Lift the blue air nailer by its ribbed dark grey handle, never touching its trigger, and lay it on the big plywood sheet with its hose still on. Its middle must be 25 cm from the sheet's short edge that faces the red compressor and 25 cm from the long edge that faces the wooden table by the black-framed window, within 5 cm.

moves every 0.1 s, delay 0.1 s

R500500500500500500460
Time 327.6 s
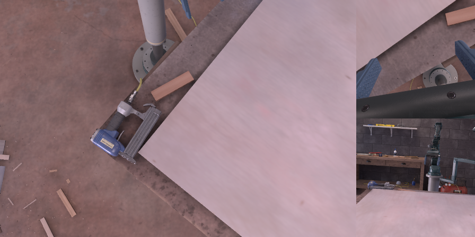C577 R520704384526589461413504451110

R496502496499501501460
R490506488498504501460
R480511477497508503460
R471516466495512504465
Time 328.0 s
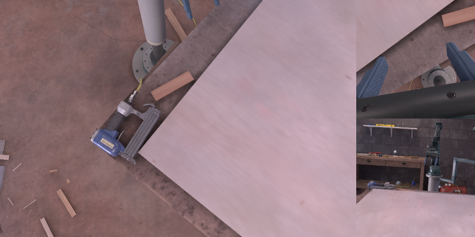C577 R516706380522588458411501455069

R464519460494514505500
R461520456493515505500
R461520456493516506500
R461520456493516506500
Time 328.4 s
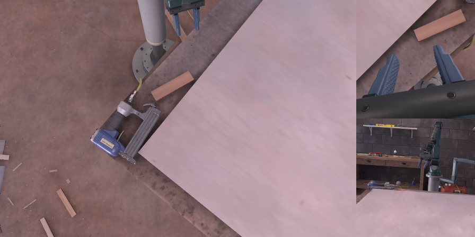C577 R502714364507585449404492473052

R461520456492516506500
R460520456492516506500
R461519456493515506500
R461520456493516506500
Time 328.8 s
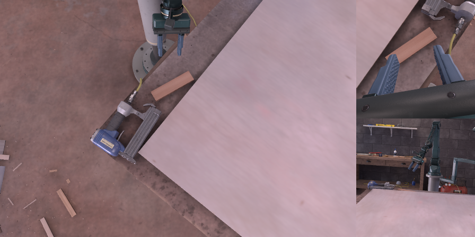C577 R485722345487580441402482497052

R461519457493515505500
R461520458492516506500
R460519457492516506500
R462519458493516506500
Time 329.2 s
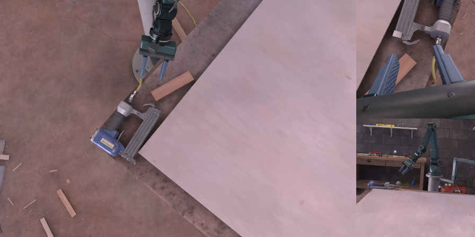C577 R470730329469572438405476520052

R462519458493515505500
R462519458493515505500
R462519459493515506500
R464518461493515506500
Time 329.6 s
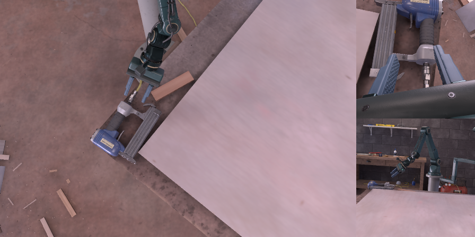C577 R455737313451564440413472540052

R471515469494512504500
R479511477496508503500
R488505486498505502500
R495502494499502501500
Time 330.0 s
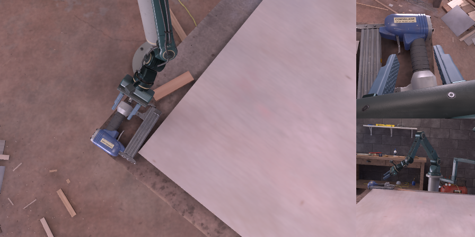C577 R447741305443559443419471551052

hold
hold
R501501500
R499507499501500499500
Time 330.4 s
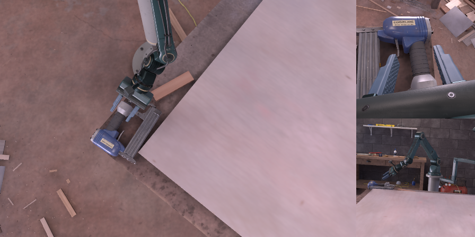C577 R447741305443559443419471551052

R495514498502500499500
R491525497503501498500
R488533496504501497500
R487536497
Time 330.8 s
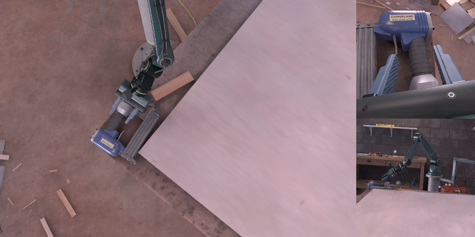C577 R443751303444563446419471550052

R488531497502500499500
R491524499
R494518499
R495513500
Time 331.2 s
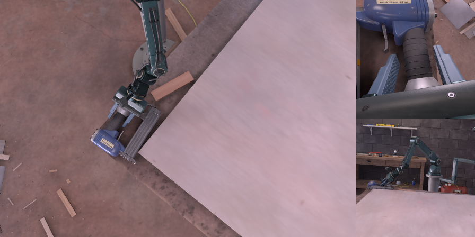C577 R440760303444564447418471550052

R496511500
R497506500
hold
hold
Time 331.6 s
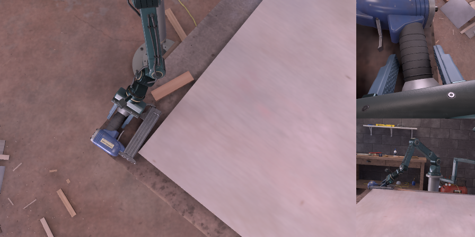C577 R439763303444564447418471550052

R500500500500500500460
R500500500500500500460
R500500500500500500460
hold
R500500500500500500460
R500500500500500500490
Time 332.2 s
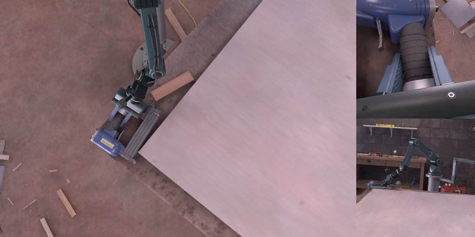C577 R439763303445564447418471550036

R500500500500500500490
R500500500500500500490
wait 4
R500494500
R500487500
R500473499
R502461498
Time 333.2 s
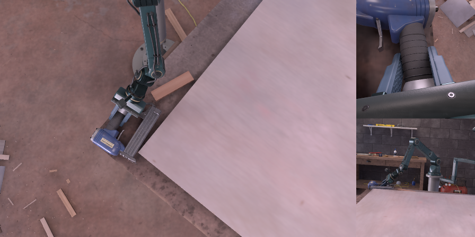C577 R439758303445565448418470549036

R508455497
R515455498
R517463497
R514474498
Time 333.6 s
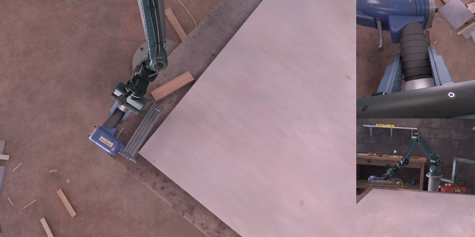C577 R444743302445565448418470549036

R509488499
hold
hold
hold
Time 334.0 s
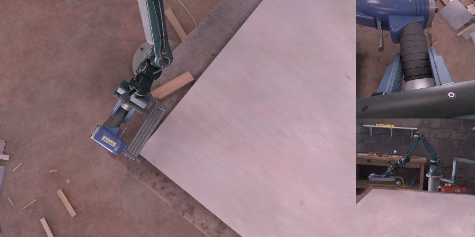C577 R446742302445565448418470549036

hold
hold
hold
R508492499498499500500
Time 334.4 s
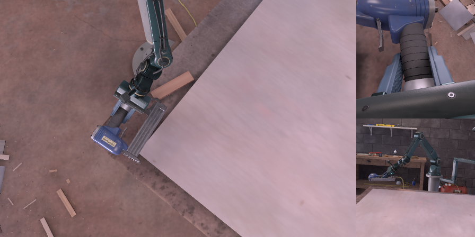C577 R445742302445565448418470549036

R516485497498498500500
R530474494498495500500
R538466492498494500500
R545461491498493499500
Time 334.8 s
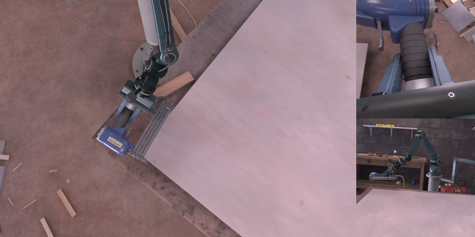C577 R455735300447565445416470545036

R547461491498493499500
R550463491498493500500
R553466490498493500500
R554472490498493500500
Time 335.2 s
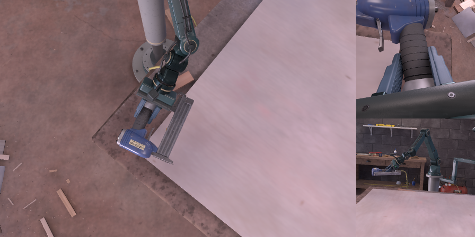C577 R476720296453565440412470536036

R556478489498492499500
R558487489498492499500
R560493489498492499500
R560501489498493500500
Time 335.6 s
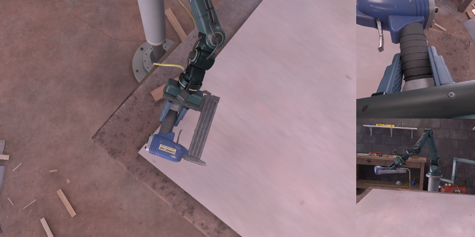C577 R496716293459565436409470527036

R560507489498493500500
R559514489498493499500
R557517490498492499500
R553524491498493499500
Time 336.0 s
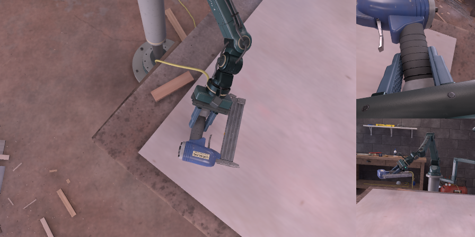C577 R518722288465565432407470518036

R548531492498493499500
R538540493498495499500
R530546494498496499500
R518546497498498499500
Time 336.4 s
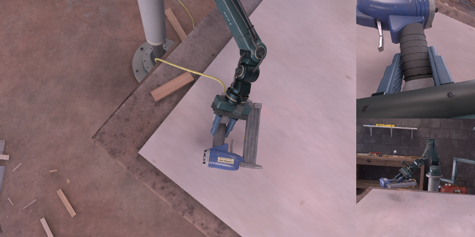C577 R535740285471565430405469511036

R509542498
R503532500
R501524500
R501515500
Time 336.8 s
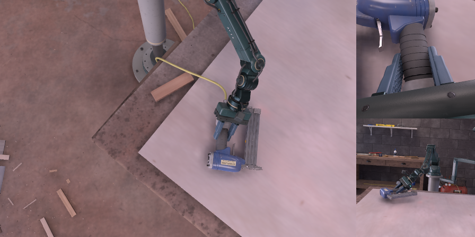C577 R536752285471565429405470511036

R500510500
R500503500
hold
hold
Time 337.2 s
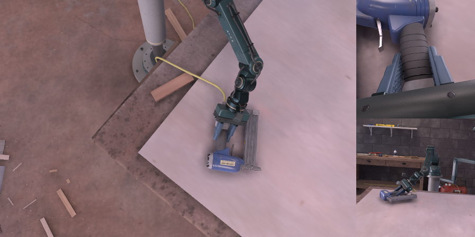C577 R536755285472564428405470511036

hold
hold
hold
hold
R500501500500500499512
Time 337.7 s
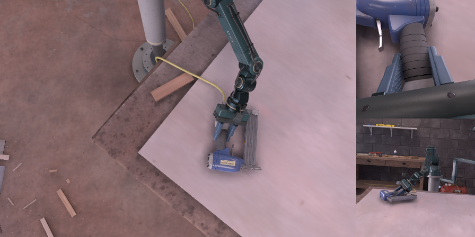C577 R536756285472564429405470511036

hold
hold
hold
hold
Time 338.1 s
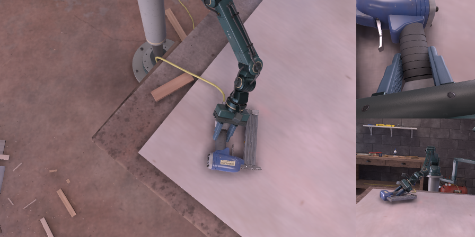C577 R536755285472564428405471511048

hold
R500501501
R501495502
R504487503
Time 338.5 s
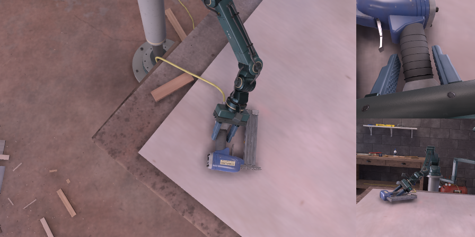C577 R536755285472564429405471511048

R508476506
R512467510499500500540
R514460515498499500540
R515458518497499501540
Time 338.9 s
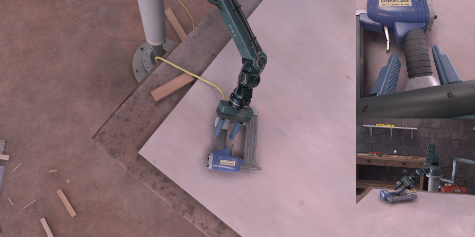C577 R539746288472564428405471511048

R514459520496499501540
R514464520497499501540
R510472516497499500537
R507481510
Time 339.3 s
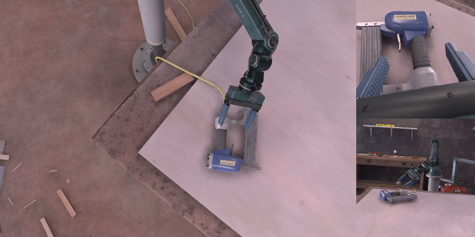C577 R545729296473560424405471511110

R504491505
hold
R500499500
hold
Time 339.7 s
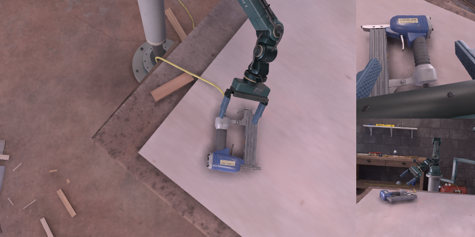C577 R546727297473559424405471511110

hold
hold
hold
hold
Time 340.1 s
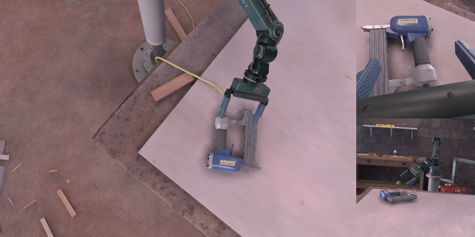C577 R546727297473559424405471511110

hold
hold
hold
hold
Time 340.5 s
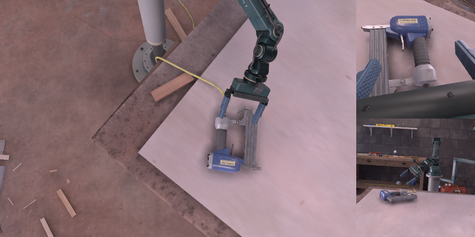C577 R546727297473559424405471511110

done
